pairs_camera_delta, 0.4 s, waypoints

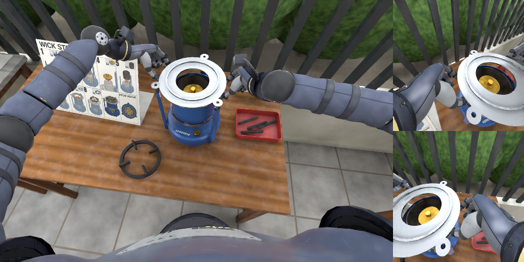R 92 -139 633, -56 28 78, 27 -83 50, 32, tips 15 14 124, 15 79 125, 6 43 74, -10 40 66, -21 39 59. L -113 -203 668, 52 61 60, -40 79 -47, 32, tips 15 -14 124, 15 -79 125, 7 -44 74, -10 -40 66, -22 -39 60. Base. Head -5 60. Camera 736, 0 -50 -87

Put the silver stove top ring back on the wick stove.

R: position x=+0 y=+9 z=+15 grip=-1 thumb thumb_x=+2 thumb_y=+1 thumb_z=+0 index index_x=+0 index_y=+0 index_z=+0 middle middle_x=+0 middle_y=+0 middle_z=-1 ring ring_x=+0 ring_y=+0 ring_z=+0 little little_x=+0 little_y=+0 little_z=+0 | L: position x=+0 y=+10 z=+16 rotation rx=+0.0 ry=-0.1 rz=+0.0 grip=-1 thumb thumb_x=+2 thumb_y=+0 thumb_z=+0 index index_x=+0 index_y=+0 index_z=+0 middle middle_x=+0 middle_y=+0 middle_z=+0 ring ring_x=+0 ring_y=+1 ring_z=+0 little little_x=+0 little_y=+0 little_z=+0 | head pan=+0.1 tilt=-0.1
